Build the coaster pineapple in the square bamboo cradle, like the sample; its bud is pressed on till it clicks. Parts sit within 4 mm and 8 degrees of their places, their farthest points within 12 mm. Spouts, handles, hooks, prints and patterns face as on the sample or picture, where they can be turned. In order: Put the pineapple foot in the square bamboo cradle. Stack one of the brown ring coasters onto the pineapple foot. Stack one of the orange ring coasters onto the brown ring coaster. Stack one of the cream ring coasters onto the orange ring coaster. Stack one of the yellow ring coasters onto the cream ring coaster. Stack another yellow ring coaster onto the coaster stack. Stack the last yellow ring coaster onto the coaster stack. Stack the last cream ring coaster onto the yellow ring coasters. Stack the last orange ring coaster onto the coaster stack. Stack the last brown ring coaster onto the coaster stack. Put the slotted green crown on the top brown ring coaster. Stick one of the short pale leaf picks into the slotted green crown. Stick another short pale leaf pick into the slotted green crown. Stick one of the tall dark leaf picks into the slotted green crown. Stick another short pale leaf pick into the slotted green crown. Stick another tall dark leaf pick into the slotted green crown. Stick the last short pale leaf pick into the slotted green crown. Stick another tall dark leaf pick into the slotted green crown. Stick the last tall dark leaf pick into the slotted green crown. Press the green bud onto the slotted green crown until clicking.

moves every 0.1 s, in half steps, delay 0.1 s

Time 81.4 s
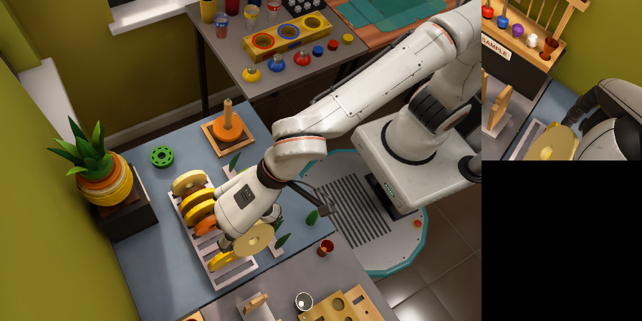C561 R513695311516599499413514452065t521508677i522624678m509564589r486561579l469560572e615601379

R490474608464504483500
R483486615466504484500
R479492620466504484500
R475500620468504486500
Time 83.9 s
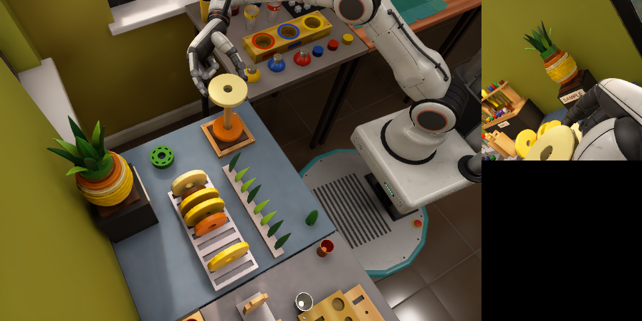C561 R496692412547531417413501451065t521508677i522624678m509564589r486561580l469560572e575636432

R502534496498500498500
R502534498
R502532498
R504532499
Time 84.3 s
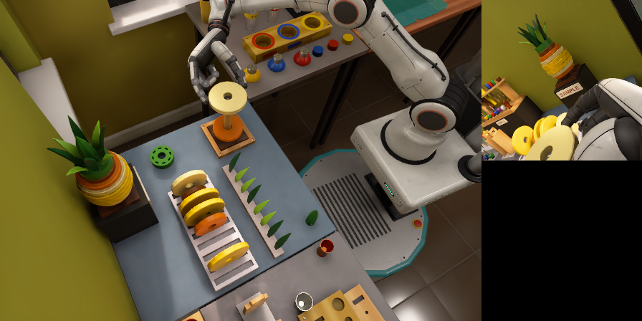C561 R496700412547529417413502451065t521508677i522624678m509564589r486561580l469560572e572641434

R504540499
R502556498
R502574498
R502584498
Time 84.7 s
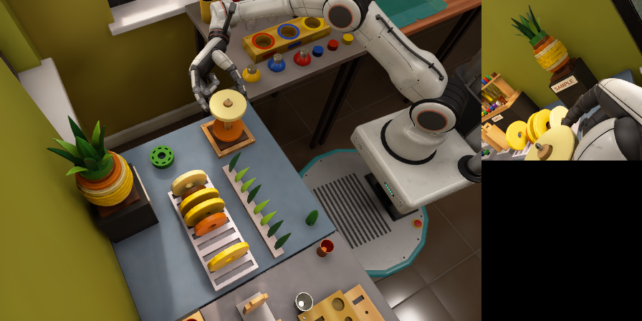C561 R496711412547529417413502451065t521508677i522624678m509564589r486561580l469560572e569647435

R502580498
R504566499
R504546499
R502532500
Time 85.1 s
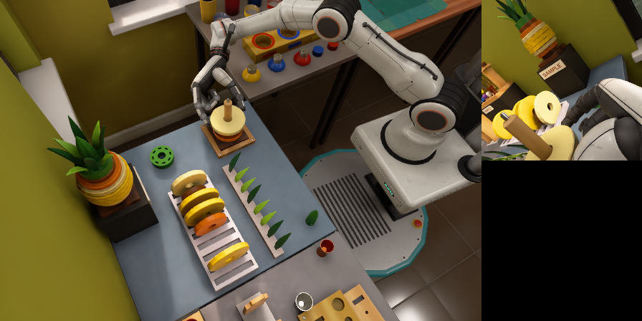C561 R496726411548528417413502451065t521508677i522624678m509564589r486561580l469560572e567655437

R502524500
R502510500
hold
hold
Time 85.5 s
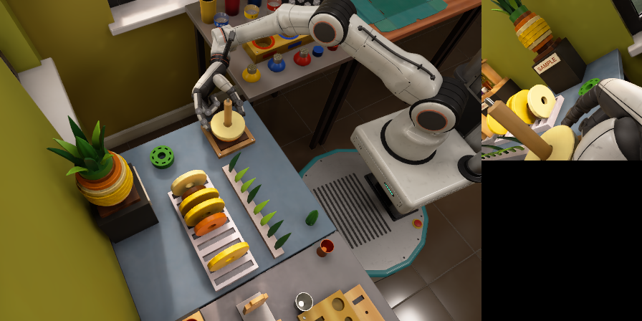C561 R496732412547529417413502451065t521508677i522624678m509564589r486561580l469560572e566659438

R502498498t502519500i501481500
R502500498t500506500i500494500
Rt500499500i500501500
Rt500499500i500501500
Rt500499500i500502500
R502496500t500498500i500502500
R499488504t500495500i500505500m500499502r500499502l500499502
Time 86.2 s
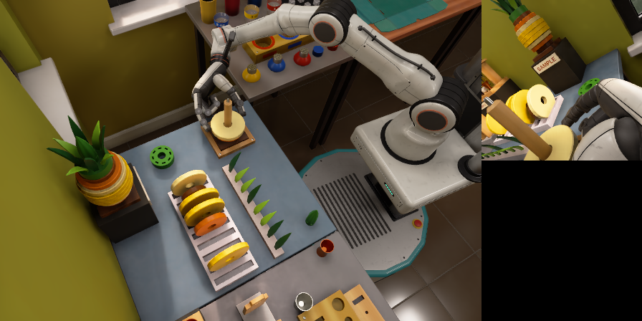C561 R496732412547529417413502451069t521505677i522626678m509564589r486561580l469560572e566659438

R497476508502500500500t500497500i500503500m500498507r500500504l500500503
R497462506508500503500t500494500i500507500m500498510r500497508l501497507
R500448498513500506500t500493500i500508500m500499510r500499506l501498504
R504432488523500511500m500500508r500497508l500499503
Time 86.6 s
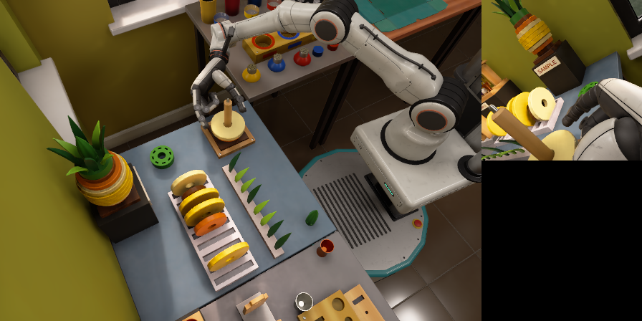C561 R495728413547531417413502451075t521501677i522632678m509562596r486560584l469558576e567656437

R507420481530498514500l501498504
R507416475534498515500m500500503r500498504l501498504
R506420470535498513500r500500502l501499504
R504428466535496513500
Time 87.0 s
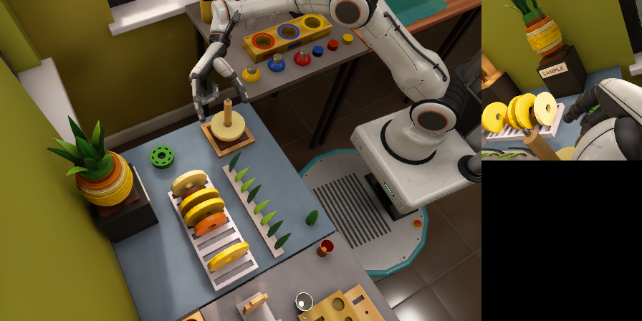C561 R496714410543551426412505452084t521495677i522638678m509561604r486557592l470555582e574635430

R501434460534496515500
R498444451534496514500
R495452445534496515500
R492462438534496515500
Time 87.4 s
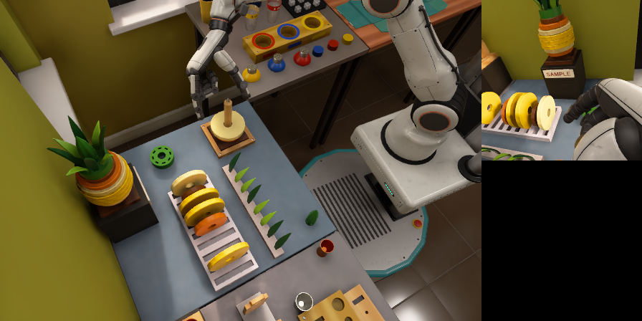C561 R495701402539572443413509452084t521495677i522638678m509561605r486557594l470555584e585618418

R489472432534496515500
R482486423534496515500
R479498415534496514500
R474510406532496514500
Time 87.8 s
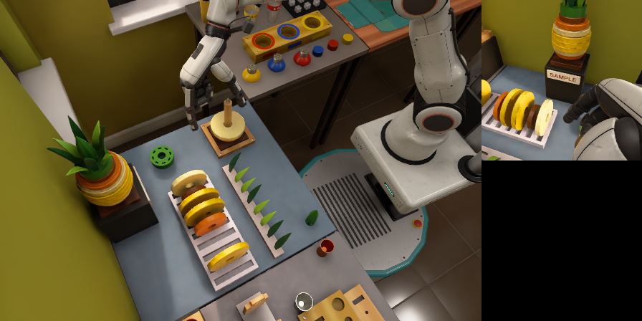C561 R492697389532588465413513452084t521495677i522638678m509561605r486557594l470555584e593610405

R472520402532494516500
R471528395532494516500
R473530396532496516500
R475530394532494516500
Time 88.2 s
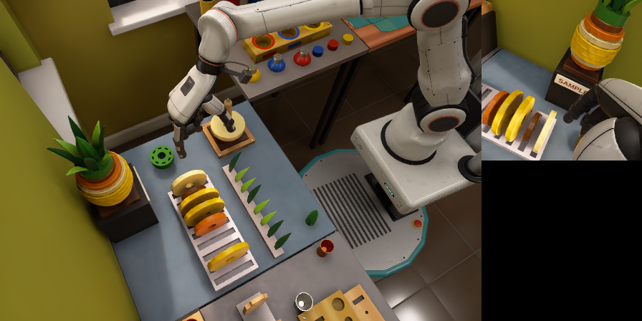C561 R484702367523597493414517452084t521495677i522638678m509561605r486557594l470555584e595608391

R479526396532494516500
R488522402530494514500
R497518411528494514500
R504510438521496511500
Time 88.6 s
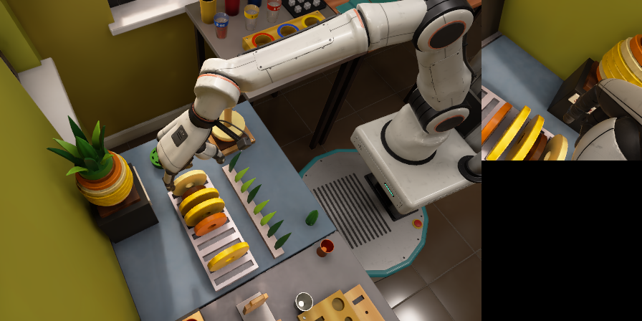C561 R479707349514598514414520452084t521495677i522638678m509561605r486557594l470555584e593610383

R509502465511498507500
R506500487
hold
hold
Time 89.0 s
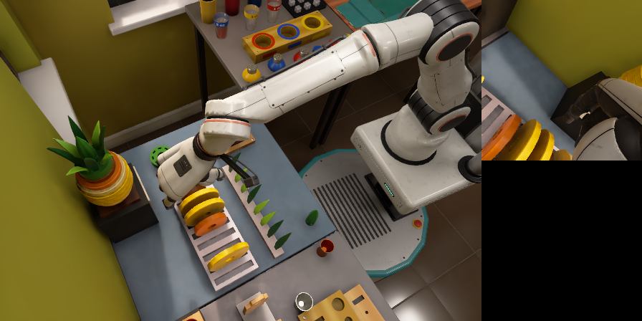C561 R479708340508596525414520453084t521495677i522638678m509561605r486557594l470555584e593610377

R502500502
hold
R504502502
hold
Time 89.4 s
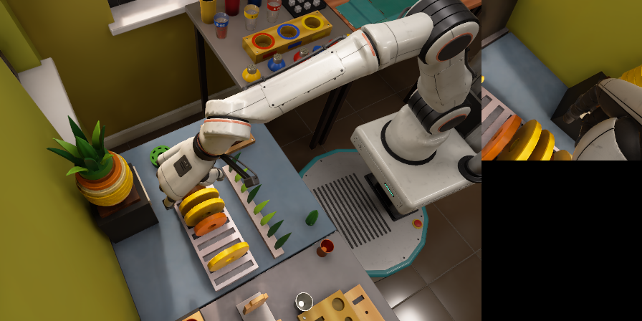C561 R479708340508597525414520452084t521495677i522638678m509561605r486557594l470555584e593610377

R502500502
hold
hold
R502504500504498501500
R502512500508498503500
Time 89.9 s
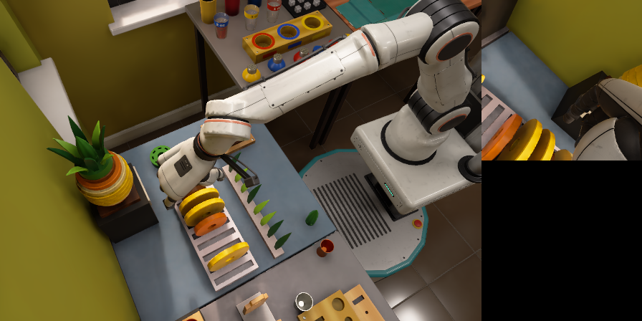C561 R479709340508596525414520452084t521495677i522638678m509561605r486557594l470555584e593610377

R504528499513498508500
R504540499517496510500
R504548499513496508500
R502546498507498505500
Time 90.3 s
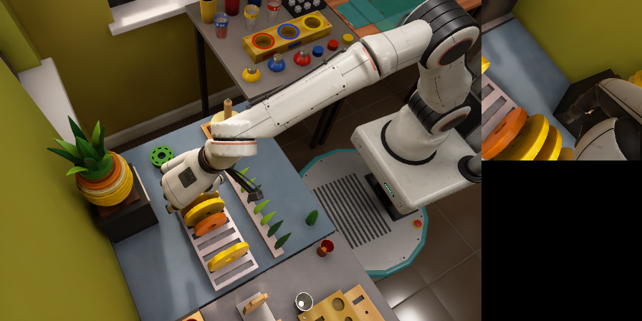C561 R479717340502594535414520452084t521495677i522638678m509561605r486557594l470555584e593612374

R502538502504498502500
R502526502t500503500i500497500
R504516502t500508500i500492500
R502508500t500512500i500488500
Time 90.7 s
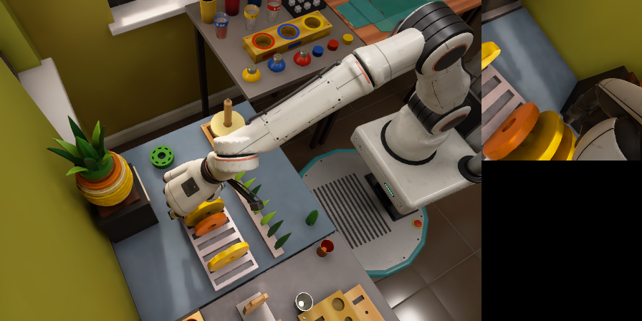C561 R479724340501593537415520452078t522499677i522634678m509561605r486557594l470555584e591613373

R502502500t500508501i500492501m500500499r500500499
Rt501520501i501481501m500500496r500500496l500501497
Rt502534499i502467499m500499495l501501496
Rt502537498i502464498m500500495r500500496
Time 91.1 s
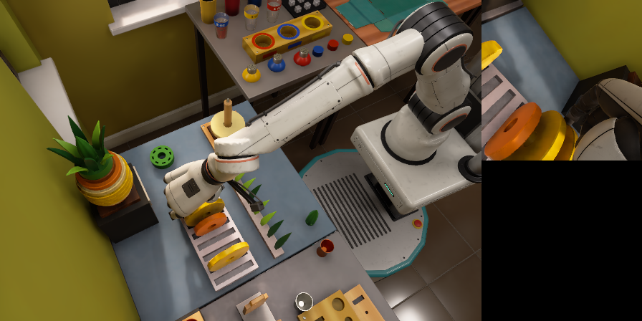C561 R479724340501593537415520452070t521504677i522629678m509561601r486557590l470556581e591613373

Rt502538498i502463498m500500495r500500496l501501496
Rm500500496r500500496
Rt502538497m500500496r500501496l500501497
Rm500500496r499501496l500501497
